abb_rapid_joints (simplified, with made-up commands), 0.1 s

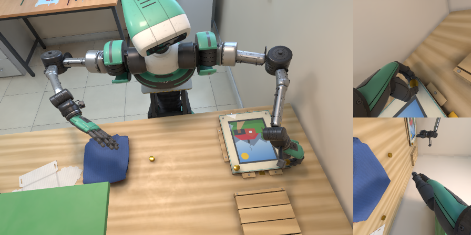R joints 110 103 -80 133 -75 41 110, 497 -293 190, 76 -12 -64, 17 99 2, 30, tips 55 104 74, 27 144 97, 5 153 102, -18 145 97, -40 123 85. L joints 126 70 -119 95 60 -89 105, 553 490 35, -1 1 -100, -20 -98 -1, 16, tips 17 -32 123, 23 -63 125, 6 -62 124, -10 -40 61, -21 -40 56. Torso joints 135. Base. Camera 888 55 922, -57 -1 -82, 7 100 -6
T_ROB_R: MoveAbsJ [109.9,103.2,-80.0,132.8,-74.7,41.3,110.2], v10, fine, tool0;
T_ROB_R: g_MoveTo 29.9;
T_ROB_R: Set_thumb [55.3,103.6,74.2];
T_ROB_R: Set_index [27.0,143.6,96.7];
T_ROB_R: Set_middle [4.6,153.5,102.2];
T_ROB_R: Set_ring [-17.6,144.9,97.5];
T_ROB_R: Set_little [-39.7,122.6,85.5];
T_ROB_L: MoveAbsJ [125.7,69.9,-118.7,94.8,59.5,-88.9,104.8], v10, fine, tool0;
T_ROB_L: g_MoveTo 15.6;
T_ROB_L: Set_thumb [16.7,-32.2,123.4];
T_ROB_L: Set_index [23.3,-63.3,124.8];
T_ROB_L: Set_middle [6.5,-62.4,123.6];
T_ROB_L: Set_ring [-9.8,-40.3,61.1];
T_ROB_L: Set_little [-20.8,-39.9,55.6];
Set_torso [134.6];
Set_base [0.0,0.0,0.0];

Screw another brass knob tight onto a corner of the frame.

T_ROB_R: MoveAbsJ [109.8,103.2,-80.1,132.8,-74.8,41.2,110.2], v10, fine, tool0;
T_ROB_R: g_MoveTo 30.0;
T_ROB_R: Set_thumb [54.9,103.9,74.3];
T_ROB_R: Set_index [27.1,143.7,96.7];
T_ROB_R: Set_middle [4.7,153.5,102.3];
T_ROB_R: Set_ring [-17.4,144.4,97.8];
T_ROB_R: Set_little [-39.9,123.4,84.6];
T_ROB_L: MoveAbsJ [126.5,80.8,-117.2,102.1,55.4,-72.8,77.7], v500, fine, tool0;
T_ROB_L: g_MoveTo 0.5;
T_ROB_L: Set_thumb [20.3,-69.8,104.1];
T_ROB_L: Set_index [20.3,-42.0,116.5];
T_ROB_L: Set_middle [5.6,-44.8,115.4];
T_ROB_L: Set_ring [-9.8,-40.3,59.3];
T_ROB_L: Set_little [-20.9,-39.7,54.0];
